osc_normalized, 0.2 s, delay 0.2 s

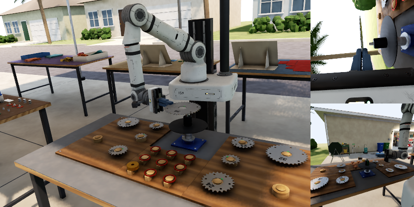R 471 5 155, 46 89 -1, 0 0 -100, 1. Base. Camera 1446 383 514, -86 -40 -32, -39 92 -9

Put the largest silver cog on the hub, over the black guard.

[0.000, 0.000, -0.010, 0.000, 0.000, 0.000, 0.99, 0.000, 0.000, 0.000]
